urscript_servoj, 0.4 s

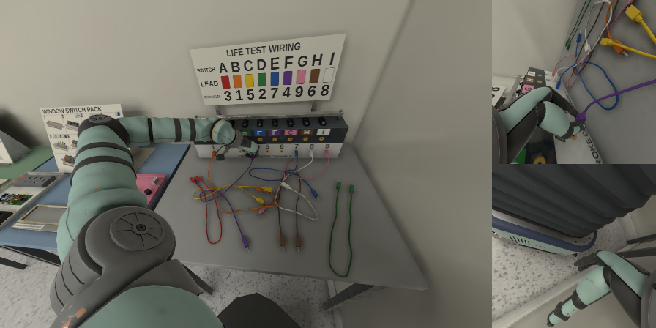R joints -15 13 -17 52 36 -22 -63, 57 -299 383, -21 -43 -88, 50 72 -47, 81, tips 13 -10 103, 18 89 104, 3 90 105. L joints 52 95 -60 103 -86 31 125, 520 408 901, 33 23 -92, -57 82 0, 1, tips 13 -30 104, 13 -48 105, 6 -38 52. Torso joints 220. Base. Head 41 37. Camera 138 58 1348, 51 52 -68, 65 -76 -10
servoj([-0.2687, 0.2349, -0.2945, 0.9145, 0.6197, -0.3802, -1.0961]) # right
rq_move(0) # right
set_thumb([0.013, -0.010, 0.103]) # right
set_index([0.018, 0.089, 0.104]) # right
set_middle([0.003, 0.090, 0.105]) # right
servoj([0.9030, 1.6595, -1.0530, 1.8018, -1.5084, 0.5389, 2.1851]) # left
rq_move(252) # left
set_thumb([0.013, -0.030, 0.104]) # left
set_index([0.013, -0.048, 0.105]) # left
set_middle([0.006, -0.038, 0.052]) # left
set_torso([0.220])
set_base([0.000, 0.000, 0.0000])
set_head([0.7118, 0.6404])

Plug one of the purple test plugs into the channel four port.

servoj([0.8983, 1.6444, -1.0540, 1.7801, -1.5023, 0.5362, 2.1653]) # left
rq_move(255) # left
set_thumb([0.014, -0.037, 0.102]) # left
set_index([0.015, -0.042, 0.103]) # left
